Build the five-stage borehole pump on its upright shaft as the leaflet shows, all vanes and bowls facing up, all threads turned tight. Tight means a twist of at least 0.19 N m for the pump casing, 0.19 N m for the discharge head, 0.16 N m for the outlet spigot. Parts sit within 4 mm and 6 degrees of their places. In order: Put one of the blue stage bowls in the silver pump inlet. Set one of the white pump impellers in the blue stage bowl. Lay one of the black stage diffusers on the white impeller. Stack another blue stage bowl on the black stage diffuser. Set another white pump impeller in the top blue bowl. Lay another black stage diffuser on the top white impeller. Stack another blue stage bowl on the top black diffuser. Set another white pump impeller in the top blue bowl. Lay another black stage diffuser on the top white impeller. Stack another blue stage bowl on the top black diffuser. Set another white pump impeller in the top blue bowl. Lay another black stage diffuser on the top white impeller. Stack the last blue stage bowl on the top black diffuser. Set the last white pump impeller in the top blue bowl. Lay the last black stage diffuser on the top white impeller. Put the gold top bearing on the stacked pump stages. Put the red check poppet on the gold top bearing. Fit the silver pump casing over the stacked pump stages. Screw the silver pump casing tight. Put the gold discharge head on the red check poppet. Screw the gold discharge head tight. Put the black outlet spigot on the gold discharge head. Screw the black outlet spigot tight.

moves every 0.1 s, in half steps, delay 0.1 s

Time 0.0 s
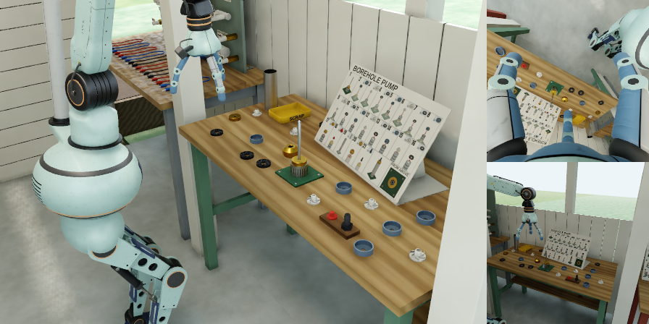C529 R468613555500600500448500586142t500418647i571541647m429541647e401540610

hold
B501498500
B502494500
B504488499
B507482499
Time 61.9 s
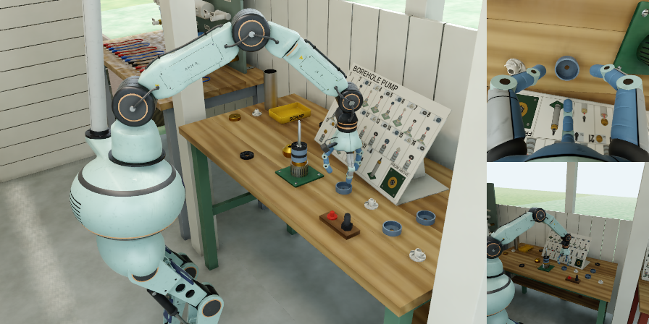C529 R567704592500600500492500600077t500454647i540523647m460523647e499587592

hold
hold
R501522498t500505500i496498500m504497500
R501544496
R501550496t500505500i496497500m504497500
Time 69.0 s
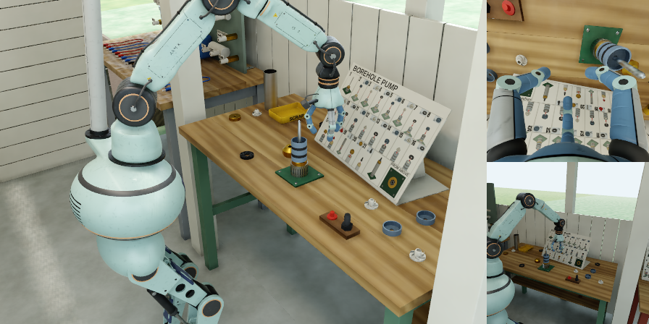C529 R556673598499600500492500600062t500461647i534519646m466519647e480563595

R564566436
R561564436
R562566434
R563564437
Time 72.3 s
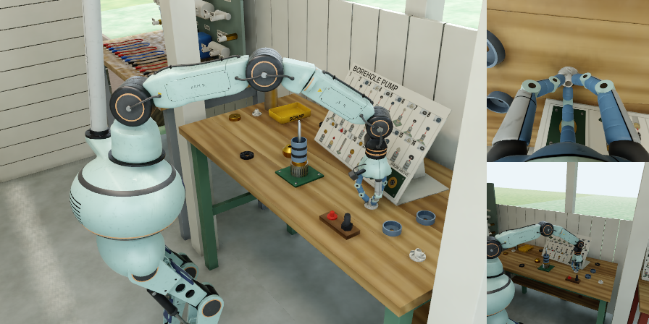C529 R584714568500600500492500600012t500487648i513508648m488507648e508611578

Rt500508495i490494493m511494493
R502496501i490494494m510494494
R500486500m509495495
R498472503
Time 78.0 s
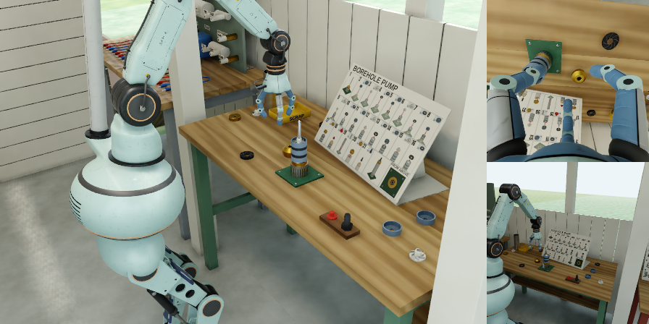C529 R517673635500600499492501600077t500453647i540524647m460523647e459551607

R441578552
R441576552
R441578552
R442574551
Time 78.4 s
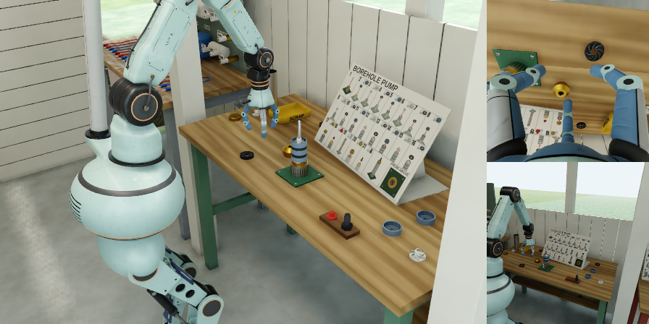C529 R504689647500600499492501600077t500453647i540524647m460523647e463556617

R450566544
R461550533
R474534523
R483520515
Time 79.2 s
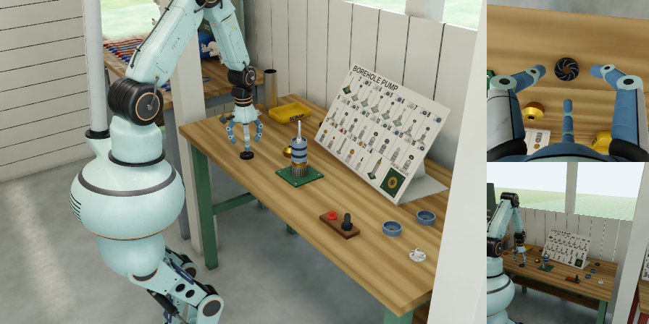C529 R491706658500600500492500600077t500453647i540524647m460523647e465565630

R502520497t500505500i496497500m504498500
R502542497
R502552497t500505500i496497500m505497500
R503546500t500505500i496498500m505497500
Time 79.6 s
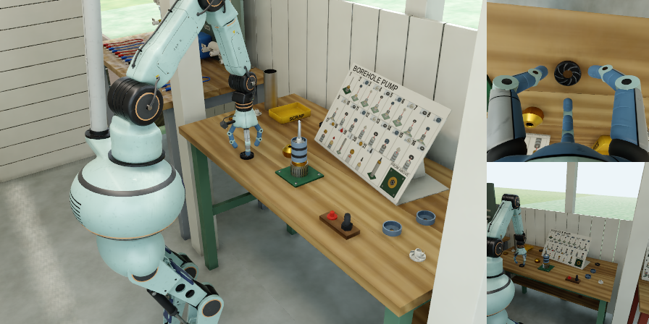C529 R491712658500600500492500600070t500457647i537521647m463522647e467568632

R501532498t500505500i496498500m505497500
R498518499t500505500i496498500m505497500
Rt500505500i496497500m505497500
R498506499t500505500i496498500
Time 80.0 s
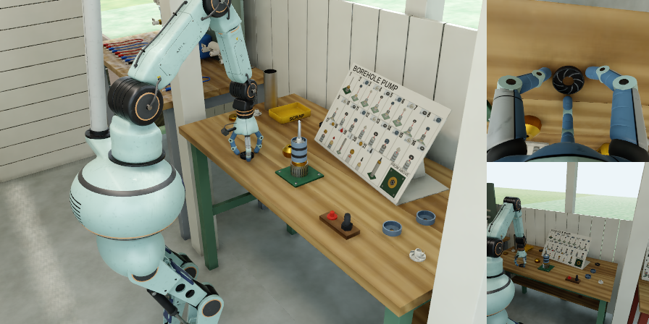C529 R491717658500600500492500600061t500463647i534520646m466519647e471573634

Rt500505500i496498500m505498500
Rt500505500i496498500m505498500
Rt500505500i491495500m510495500
Rt500505500i490494500
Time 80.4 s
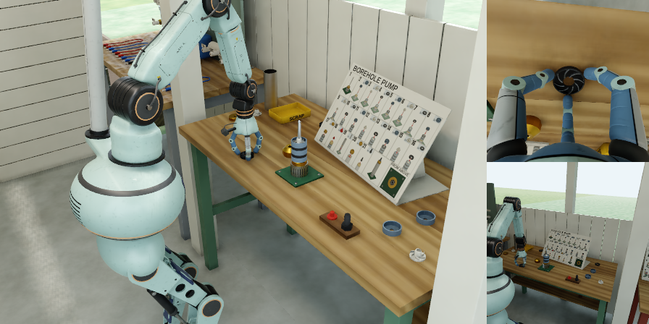C529 R492717658500600501492500600053t500468647i531518647m469518647e471573634

Rt500505500m505497500
Rt500503499i497499499m504498498
Rt500507497i493496497m509495496
R501506498t500510496i488493495m514493494
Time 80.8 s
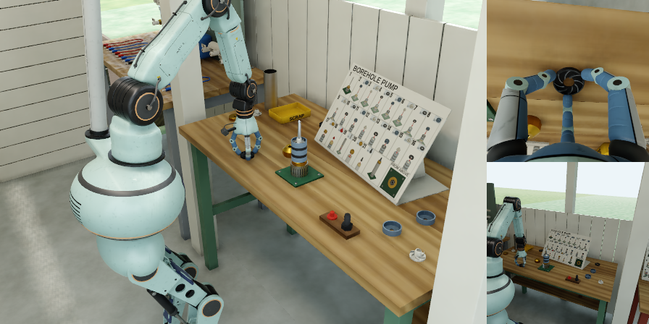C529 R491717658500600501492499600047t500470647i528516647m472516647e470573634

R501504498i487492495
R500500500
R500496500
R500488500
R501478498
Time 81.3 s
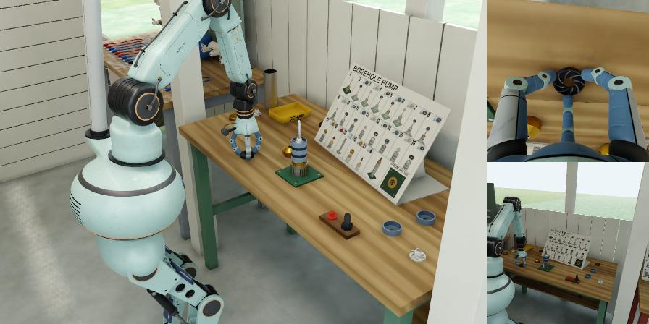C529 R491717658500600500492500600045t500471646i528516646m473516646e470573634

R505462494
R514448486
R528436474
R543428462
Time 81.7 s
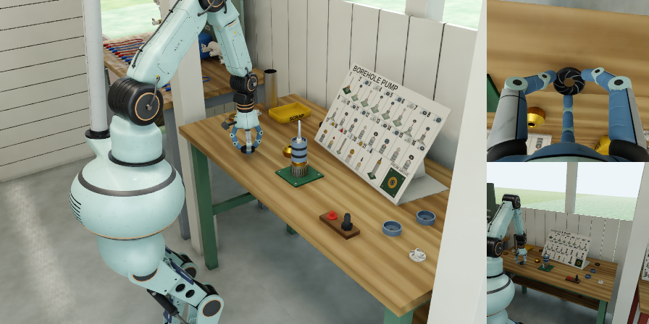C529 R493709656500600500492500600045t500471646i528516646m473516646e468567630

R549426457
R549428457
R552424457
R550424456
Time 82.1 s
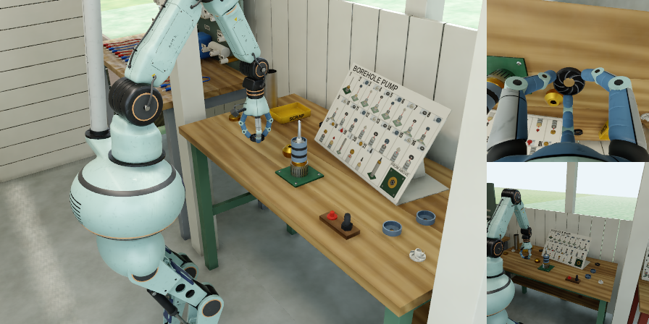C529 R503694648500600501492500600045t500471646i528516646m473516646e464558619

R550426456
R552428454
R556434452
R558440449
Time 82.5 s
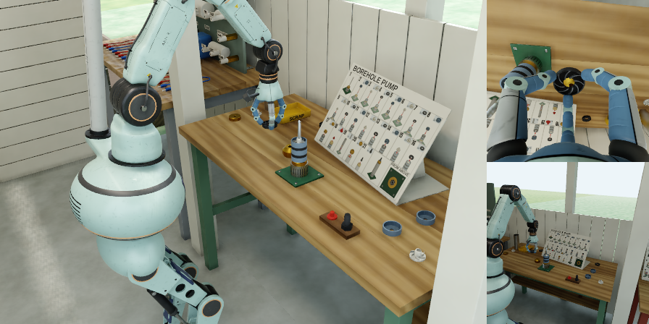C529 R515675636500600500492500600045t500471646i528516646m473516646e460551607

R562448447
R565456444
R558470449
R548484459
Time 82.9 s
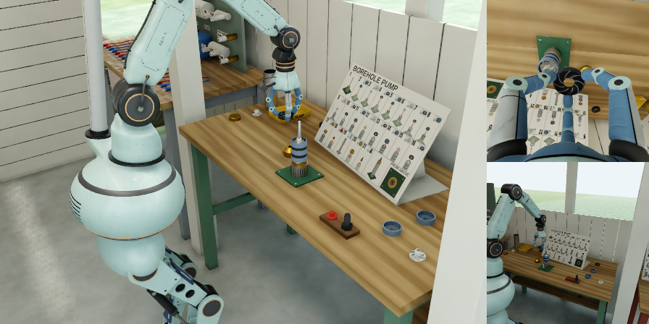C529 R527666626500600500492500600045t500471646i528516646m473516646e461550603

R532494472
R521500483
R509500492
hold
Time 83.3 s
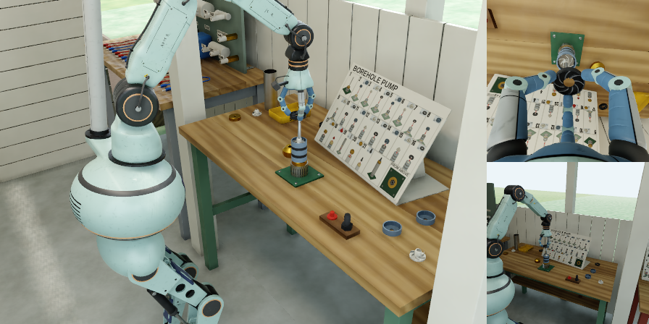C529 R535664620500600500492500600045t500471646i528516646m473516646e465552601

R500500500
hold
hold
R501504498
R500510497
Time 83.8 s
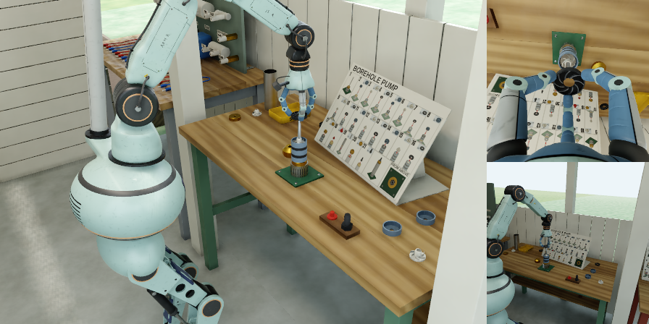C529 R535664619500600500492500600045t500471646i528516646m473516646e465552601

R500514497
R501514498
R500514500
R500516500
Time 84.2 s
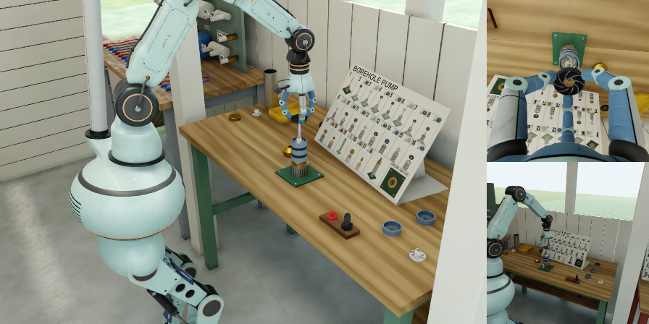C529 R535666619500600500492500600045t500471646i528516646m473516646e466553601

R500526500
R500538500
R500556500
R500566500t500510497m512493497
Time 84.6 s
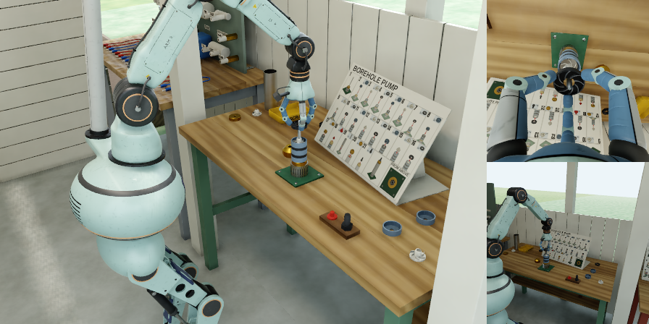C529 R535675619500600500492500600045t500471646i528516646m473516646e470556603

R500554500
R500532500
R500518500
R500510500
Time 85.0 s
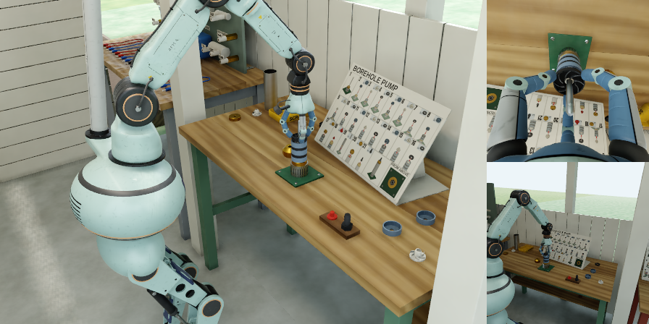C529 R535683619500600500492500600045t500471646i528516646m473516647e474559604

hold
hold
R500498500t500507498i490495497m509494497
R500494500t500502499i497498499m503498499
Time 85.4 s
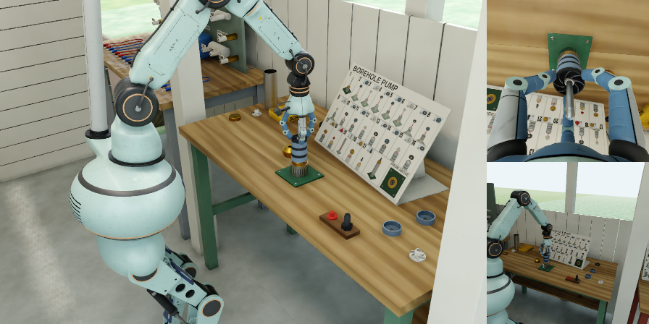C529 R535684619500600500492500600045t500471646i528516646m473516647e475560604

R500486500t500499500i501500500m499501500
R500474500t500497500i503501500m498502500
R500454500t500495500i504502500m496503500
R498438499t500483500i514508500m487508499
